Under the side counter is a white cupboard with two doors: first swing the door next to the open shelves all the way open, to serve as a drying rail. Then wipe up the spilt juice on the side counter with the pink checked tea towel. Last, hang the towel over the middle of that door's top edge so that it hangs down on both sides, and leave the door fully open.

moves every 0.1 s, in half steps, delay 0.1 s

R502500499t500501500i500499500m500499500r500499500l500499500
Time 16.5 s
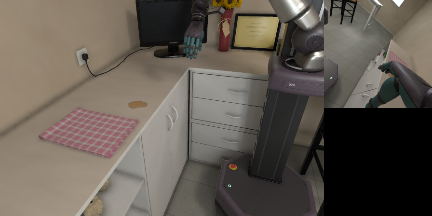C532 R537586505500600500463500407096t515488623i521606624m504606625r487607622l472604602e574493461

R501508496497502505500t500512501i500488501m500488500r500488500l500491505
R503522490492504512500t500511501i500486501l500492504
R503544482486506521500t500514501i500487501m500488500r500489500
R503562474481508530500t500513500i500488500m500488500r500488500l501489503
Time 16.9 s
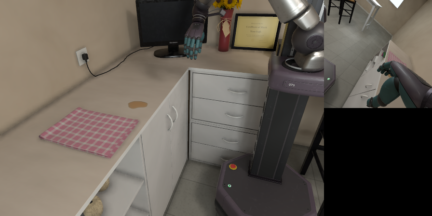C532 R537589503494600496461494408078t515500624i521591626m504594625r488595622l472594607e574493463

R500576469480512536500t500512500i500489500m500488500r500488500l500487502
R499586466481516538500t500512500i500490500m500488500r500488500l500488501
R495594464485518540500t500511500i500490500m500488500r500488500l500492499
R494602461489520541500t500504500i500498500m500499500r500494500l500498499
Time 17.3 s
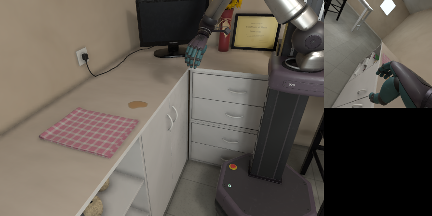C532 R536603498472595487457476413048t515515625i521578626m504579625r488579622l473579610e572498470

R488610460497522541500t501518497i500490498m500496499r500495500l500497500
R485618457506524539500t500503500i500497500m500496500
R479622455515522537500t500506499i500495499m500496499
R475626456524518533500t501517496i500490498m500492499r500499500
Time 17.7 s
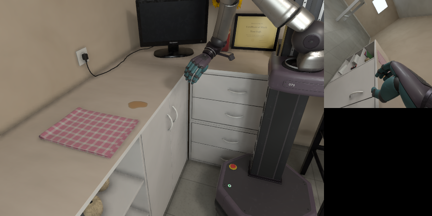C532 R532622491450586493453466419034t515524624i521572625m504574625r488575622l473576609e565509479

R472622459531512531500t500496500i500501500m500499500
R471620461536510526500t500492501
R468612466541506524500
R467606470542504522500
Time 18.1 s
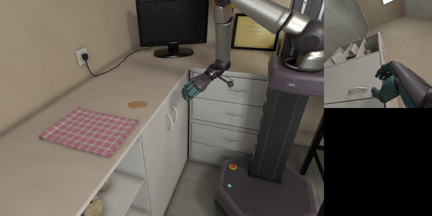C532 R527640486438578510452472417034t515523624i521572625m504573625r488574622l473576610e559521482

R465598476544502522500
R464594480544502520500e462596479
R459590485544502520500
R453588491542502520500
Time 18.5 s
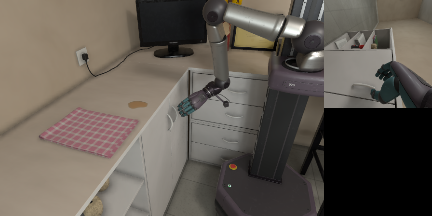C532 R519659482429563531454491412037t515521624i521573625m504573625r488574622l473576610e550542478

R446578502534500520500
R442566513521498514500m500499500r500498500
R445548520510498509500t500504500i500496500m500496500r500495500l500497500
R453536522r500495500
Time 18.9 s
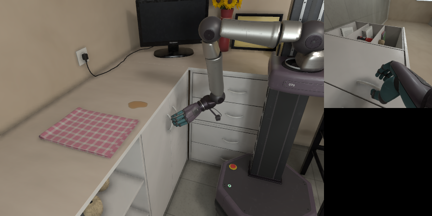C532 R509671484423551540454500411036t515521624i521572625m504572625r488572622l473576610e547556475

R467522516i500496500m500496500r500495500l500497500
R483512510t500503500i500496500m500496500r500495500l500496500
Ri500496500m500496500r500495500l500496500
Rt500503500i500496500m500496500r500494500l500496500
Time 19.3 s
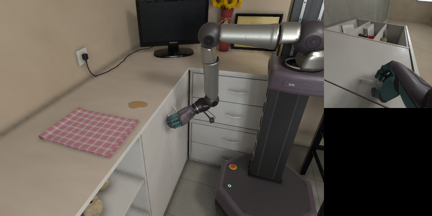C532 R505674487423550540454500411027t515525624i521567625m504567625r488566622l473571610e547559475

Rt499503500i500496500m500496500r500494500l500495500
Rt499503500i500496500m500496500r500494500l500495500
Rt500503500i500496500m500496500r500494500l500495500
Rt500503500i500496500m500496500r500494500l500494500
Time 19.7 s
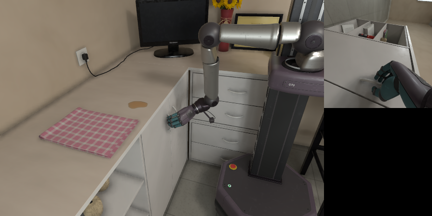C532 R505674487423550540454500411018t515529624i521562625m504562625r488558622l472565610e547559475

Rt500504500i500496500m500495500r500494500l500494500
Rt500504500i500496500m500495500r500495500l500494500
R502496499t500504500i500495500m500495500r500499499l500494500
Rt500504500i500495500m500495500l500494500
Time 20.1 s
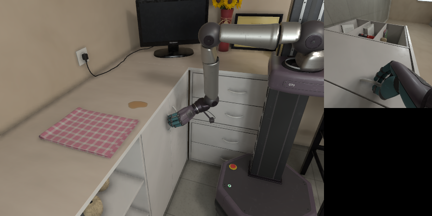C532 R505674487423550540454500411009t515533624i521557625m504556625r487553623l472558610e547559475

R502498499499500502500t500504500i500495500m500495500
Rt501508498i500496498m500498499r500498499l500497499
Rt502524490i499488494m500495496r501496498
R502498501t505537480i498481490m501492494r501494498
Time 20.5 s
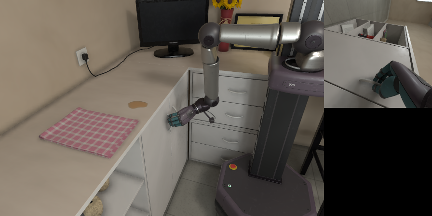C532 R505674487423550540454500411003t515535624i521554625m504553625r487554622l472553609e547559475

R504498499t505539478i498479489m501491494l501498500
R513498491500504500500i497478489m501490495r501494498e501496504
R526500482500508500500l501497499
R543500470498514499500r501493497
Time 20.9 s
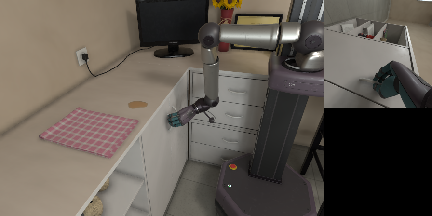C532 R505674486423549541453500412002t515537624i522554625m505553625r488554622l472553610e547559476

R561500457498518499500l501497499
R576498440498526499500
R584500425500534500500e494514484
R590500411500538500500e495530480
